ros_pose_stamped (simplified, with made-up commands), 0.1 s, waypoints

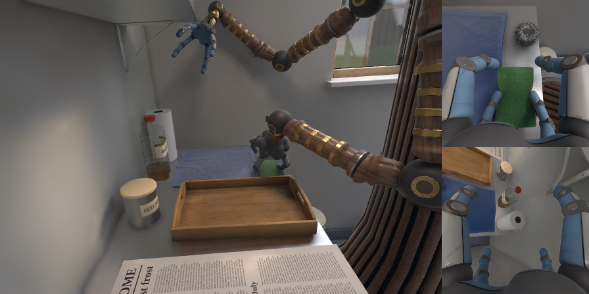R 785 -232 476, 28 69 -66, 93 -37 1, 195, tips 0 -110 179, 109 0 179, 0 109 179, -109 0 179. L 437 -78 41, 16 -62 -77, -55 -70 45, 107, tips 0 68 179, 60 0 179, 3 -59 179, -58 3 179. Camera 403 911 504, 22 -90 -38, -98 -21 -6
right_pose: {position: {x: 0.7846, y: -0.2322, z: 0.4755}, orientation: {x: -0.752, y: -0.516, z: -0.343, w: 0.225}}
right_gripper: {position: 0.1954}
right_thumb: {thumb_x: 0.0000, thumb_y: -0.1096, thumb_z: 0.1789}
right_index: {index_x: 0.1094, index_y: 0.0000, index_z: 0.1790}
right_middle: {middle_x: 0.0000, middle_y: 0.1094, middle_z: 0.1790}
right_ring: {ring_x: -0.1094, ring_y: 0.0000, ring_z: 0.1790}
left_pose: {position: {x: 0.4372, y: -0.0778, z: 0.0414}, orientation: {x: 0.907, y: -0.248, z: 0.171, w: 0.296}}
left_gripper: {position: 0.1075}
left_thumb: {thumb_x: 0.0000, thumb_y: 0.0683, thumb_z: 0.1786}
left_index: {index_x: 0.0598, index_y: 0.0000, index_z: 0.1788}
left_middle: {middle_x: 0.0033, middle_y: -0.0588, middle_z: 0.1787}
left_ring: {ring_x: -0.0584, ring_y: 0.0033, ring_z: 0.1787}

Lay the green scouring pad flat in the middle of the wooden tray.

right_pose: {position: {x: 0.7850, y: -0.2318, z: 0.4755}, orientation: {x: -0.752, y: -0.516, z: -0.343, w: 0.225}}
left_pose: {position: {x: 0.4360, y: -0.0751, z: 0.0369}, orientation: {x: 0.906, y: -0.248, z: 0.171, w: 0.298}}
left_gripper: {position: 0.0914}
left_thumb: {thumb_x: 0.0000, thumb_y: 0.0563, thumb_z: 0.1786}
left_index: {index_x: 0.0548, index_y: 0.0000, index_z: 0.1788}
left_middle: {middle_x: 0.0003, middle_y: -0.0538, middle_z: 0.1787}
left_ring: {ring_x: -0.0527, ring_y: 0.0003, ring_z: 0.1782}
